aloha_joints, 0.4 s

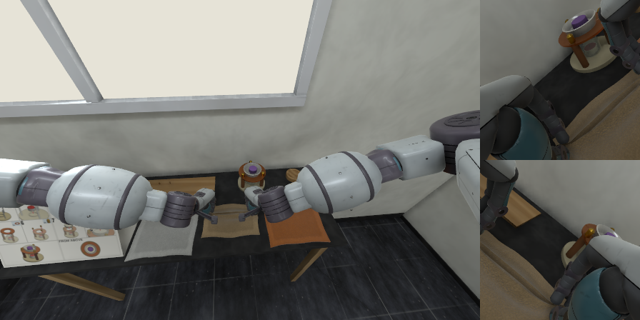R joints 104 45 -123 132 23 -68 101, 519 -91 75, 1 0 -100, 99 16 1, 2, tips 22 49 151, 30 72 154, 6 72 153. L joints 105 46 -124 131 22 -63 96, 524 93 76, 2 0 -100, -97 24 -2, 1, tips 22 -51 151, 30 -73 154, 5 -71 152. Torso joints 530. Base. Head -5 42. Camera 160 -7 692, 74 -6 -67, -9 -100 0
[1.825, 0.803, -2.168, 2.293, 0.393, -1.102, 1.682, 0.01, 0.022, -0.051, 0.151, 0.030, -0.073, 0.154, 0.005, -0.071, 0.152, 1.809, 0.783, -2.155, 2.304, 0.402, -1.181, 1.762, 0.02, 0.022, 0.049, 0.151, 0.030, 0.072, 0.154, 0.006, 0.072, 0.153, 0.530, 0.000, 0.000, 0.000, -0.087, 0.733]

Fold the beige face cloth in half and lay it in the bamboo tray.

[1.886, 0.814, -2.158, 2.330, 0.464, -1.121, 1.671, 0.00, 0.024, -0.068, 0.144, 0.029, -0.059, 0.149, 0.006, -0.067, 0.151, 1.877, 0.802, -2.146, 2.336, 0.479, -1.172, 1.725, 0.00, 0.024, 0.068, 0.144, 0.029, 0.058, 0.149, 0.006, 0.068, 0.151, 0.529, 0.000, 0.000, 0.000, -0.087, 0.733]
